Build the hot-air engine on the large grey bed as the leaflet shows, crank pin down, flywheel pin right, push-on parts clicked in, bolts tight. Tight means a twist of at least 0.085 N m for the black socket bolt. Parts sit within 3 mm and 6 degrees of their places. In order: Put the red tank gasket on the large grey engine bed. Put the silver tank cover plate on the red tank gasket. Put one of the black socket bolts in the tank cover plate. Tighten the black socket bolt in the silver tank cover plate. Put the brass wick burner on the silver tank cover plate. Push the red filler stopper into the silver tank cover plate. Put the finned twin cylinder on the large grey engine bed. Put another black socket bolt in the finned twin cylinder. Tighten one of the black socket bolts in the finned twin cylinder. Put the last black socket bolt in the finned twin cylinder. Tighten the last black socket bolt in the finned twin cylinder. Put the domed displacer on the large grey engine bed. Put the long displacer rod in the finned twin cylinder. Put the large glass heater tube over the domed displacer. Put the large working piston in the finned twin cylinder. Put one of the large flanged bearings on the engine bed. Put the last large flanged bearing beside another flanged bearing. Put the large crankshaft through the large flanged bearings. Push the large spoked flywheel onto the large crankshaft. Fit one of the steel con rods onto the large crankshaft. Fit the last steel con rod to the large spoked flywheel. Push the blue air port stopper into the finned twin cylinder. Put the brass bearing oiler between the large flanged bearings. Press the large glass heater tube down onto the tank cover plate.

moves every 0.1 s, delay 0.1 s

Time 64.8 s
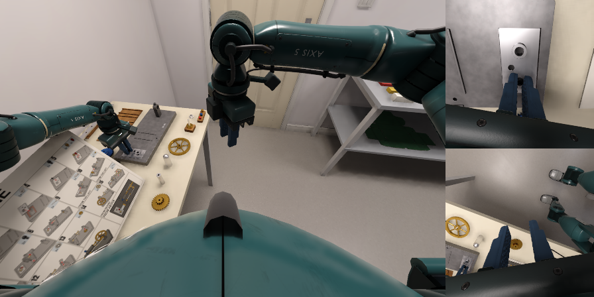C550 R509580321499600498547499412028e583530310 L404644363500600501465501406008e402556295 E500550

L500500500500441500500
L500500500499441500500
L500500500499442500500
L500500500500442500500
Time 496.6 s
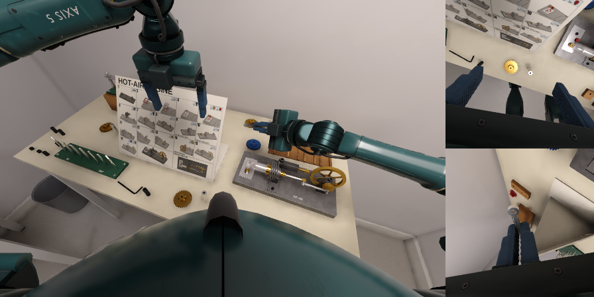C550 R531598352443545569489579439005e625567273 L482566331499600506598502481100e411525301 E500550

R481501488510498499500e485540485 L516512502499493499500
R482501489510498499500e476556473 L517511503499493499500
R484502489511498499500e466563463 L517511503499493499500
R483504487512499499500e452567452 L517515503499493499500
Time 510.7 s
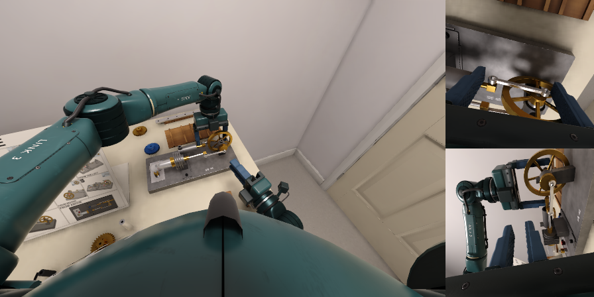C550 R513608323442492581498600508017e588611218 L494624361499599489594505534094e447554311 E500550

L500469503500501499500
L502473502500505499500
L504478501500511499500
L509487501501520498500
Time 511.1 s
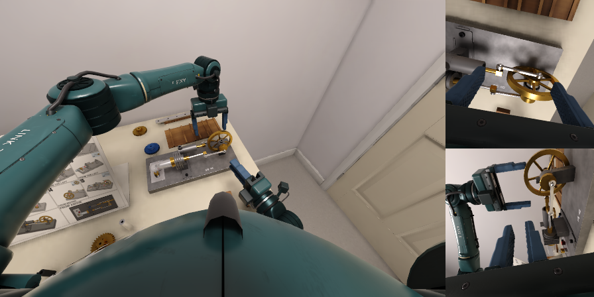C550 R513608323442492581498600508017e588611218 L494611363499599490595504531094e445548312 E500550

L512494501502528497460
L514497501502533497460
L515497501502536497460
L515497500502537497460
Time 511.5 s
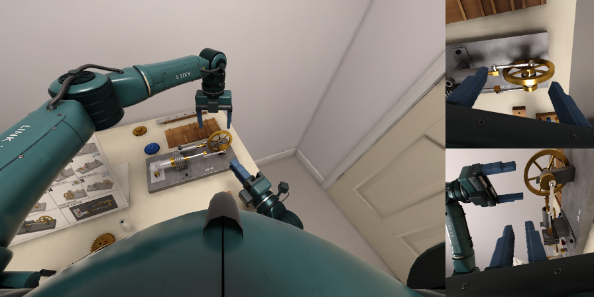C550 R513608323442492581498600508017e588611218 L499607363499600492600500492083e449546312 E500550

L514497500503537497460
L515497501503538498461
L515497501503537498500
L515497501502535498500
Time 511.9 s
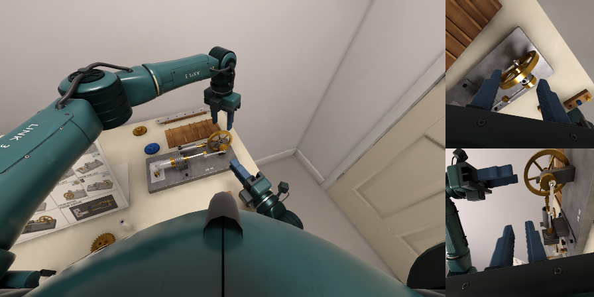C550 R513608323442492581498600508017e588611218 L505606363499600496579498438047e453545312 E500550

L513497501502531499500
L510499500502524500500
L506502500501517500500
L503508501501509500500
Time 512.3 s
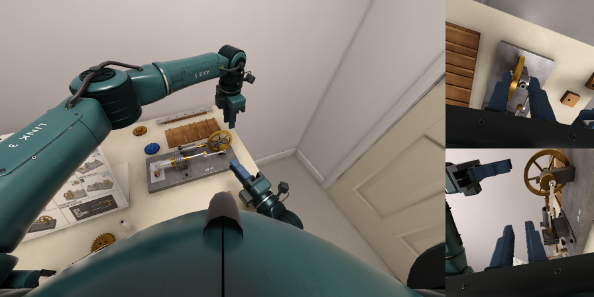C550 R513608323442492581498600508017e588611218 L511605364500600499542499409026e457545312 E500550

L502514500500504500500
L501515500500501499500
L500514500
L499508500
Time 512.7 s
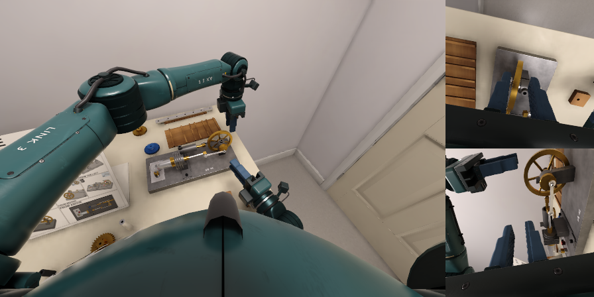C550 R513608323442492581498600508017e588611218 L512610364500600500534500406026e459547311 E500550

hold
hold
L500507500498500500500
L500513500497500500500
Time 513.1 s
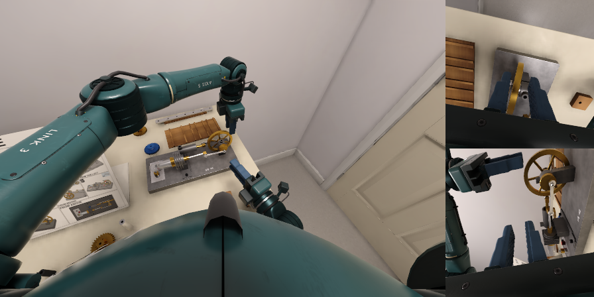C550 R513608323442492581498600508017e588611218 L512612364500600500534500406026e459548311 E500550

L500515500497501499500
L500513501497501499500
L500508501
L501503500499500500500
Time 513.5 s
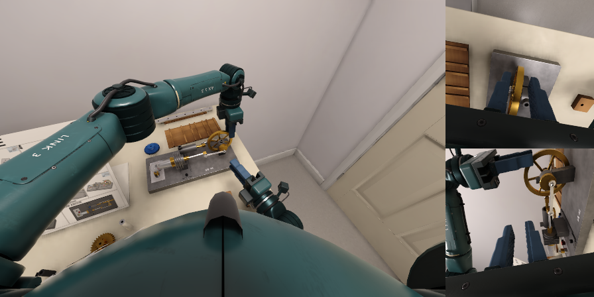C550 R513608323442492581498600508017e588611218 L512618364501600495533495406026e463552310 E500550

hold
hold
L500499500500500500497
hold
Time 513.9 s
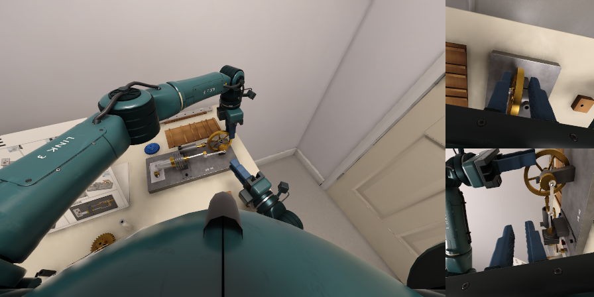C550 R513608323442492581498600508017e588611218 L512618364501600494533494406026e464552310 E500550

L500500500500500500497
hold
L500500500500500500497
L500500500
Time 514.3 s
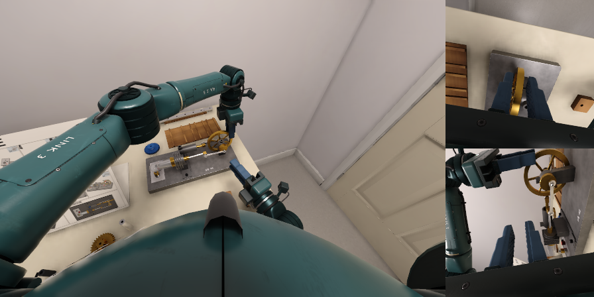C550 R513608323442492581498600508017e588611218 L512618364501600494533494406020e464552310 E500550

L500500500500500500497
hold
L500500500500500500497
hold
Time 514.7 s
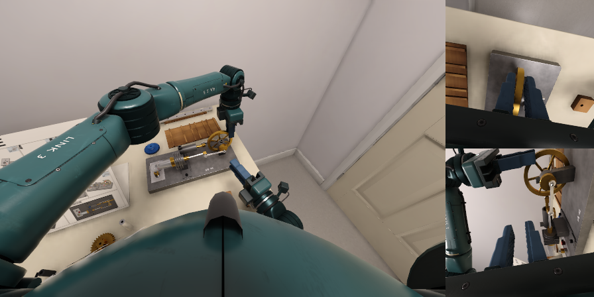C550 R513608323442492581498600508017e588611218 L512618364501600494533494406014e464552310 E500550

L500500500500500500497
hold
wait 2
L500502501499500502500
L500503502497500505500
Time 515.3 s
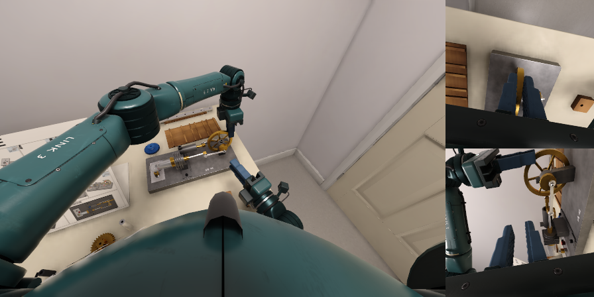C550 R513608323442492581498600508017e588611218 L512618364501600494533494406010e464552310 E500550

L501503502497500505500
L500502501498500504500
hold
hold
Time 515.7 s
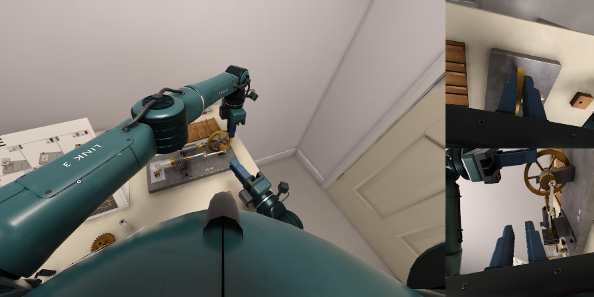C550 R513608323442492581498600508017e588611218 L512619364494599490534492406010e479552305 E500550

hold
L499500501500500500514
hold
hold
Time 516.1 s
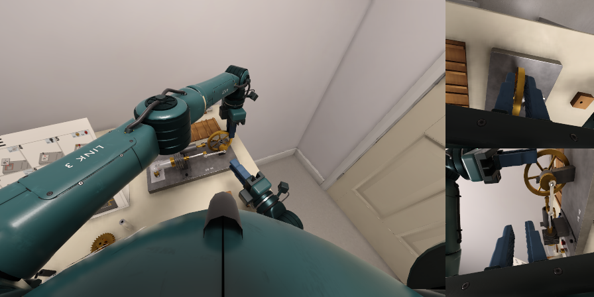C550 R513608323442492581498600508017e588611218 L512619364494599490534492406019e480552304 E500550

L501500499
hold
hold
hold
L500491500
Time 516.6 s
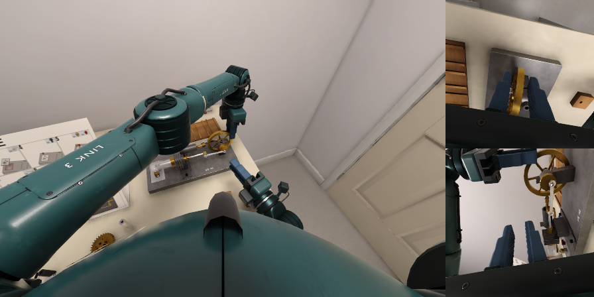C550 R513608323442492581498600508017e588611218 L512619364494599490534492406024e480552304 E500550

L500482500
L499476500
L500474500
L500476500
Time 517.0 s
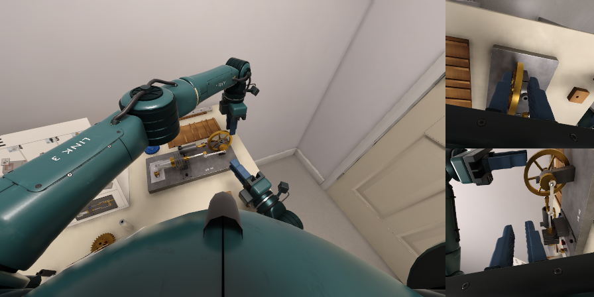C550 R513608323442492581498600508017e588611218 L512612364494599490534492406024e474549307 E500550

L500482499
L500489500
hold
hold
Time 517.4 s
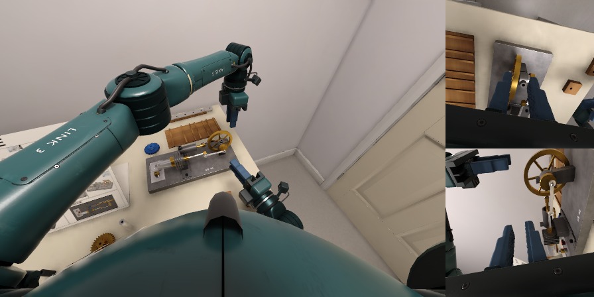C550 R513608323442492581498600508017e588611218 L512604364494599490534492406024e472545309 E500550

hold
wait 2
B500498500
B499492501
B498483502
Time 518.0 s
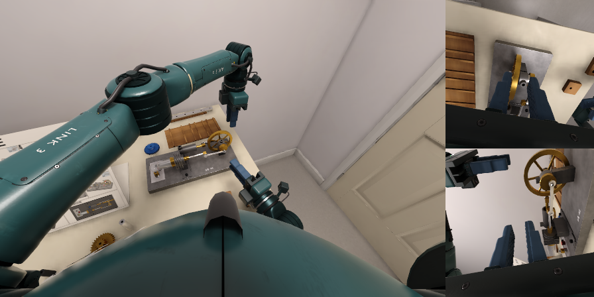C550 R513608323442492581498600508017e588611218 L512604364494599490534492406024e472545309 E500550

B498476502
B498474502
B498477502
B498484502
